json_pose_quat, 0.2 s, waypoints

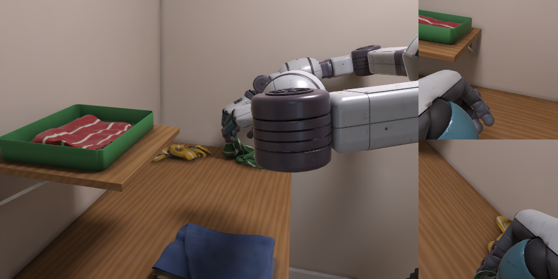R 704 -575 155, 5 0 -100, 93 36 5, 0, tips 21 46 154, 31 63 155, 6 60 154. L 601 -98 311, 25 -56 -79, -91 -41 0, 40, tips 21 -28 153, 30 -88 154, 6 -88 155. Base. Camera 468 974 669, 20 -92 -33, -97 -23 4
{"right": {"position": [0.704, -0.575, 0.155], "rotation": [0.018, 0.564, 0.826, 0.015], "gripper": 0.000, "thumb": [0.021, 0.046, 0.154], "index": [0.031, 0.063, 0.155], "middle": [0.006, 0.060, 0.154]}, "left": {"position": [0.601, -0.098, 0.311], "rotation": [0.178, 0.795, -0.511, 0.273], "gripper": 0.040, "thumb": [0.021, -0.028, 0.153], "index": [0.030, -0.088, 0.154], "middle": [0.006, -0.088, 0.155]}, "base": [0.000, 0.000, 0.000]}

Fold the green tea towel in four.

{"right": {"position": [0.700, -0.565, 0.193], "rotation": [0.018, 0.596, 0.803, 0.021], "thumb": [0.023, 0.063, 0.148], "index": [0.029, 0.050, 0.150], "middle": [0.007, 0.056, 0.152]}, "left": {"position": [0.601, -0.098, 0.310]}}
